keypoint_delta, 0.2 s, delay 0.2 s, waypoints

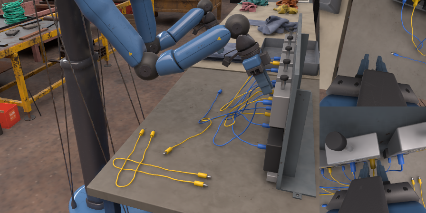R 332 445 967, 46 87 -18, -37 0 -93, 24. L 286 509 1584, 36 93 -11, -29 0 -96, 24. Base. Camera 681, -2 46 89, 100 4 0

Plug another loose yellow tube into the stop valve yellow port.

R487496505501499500501499500 L501500500 B501500500
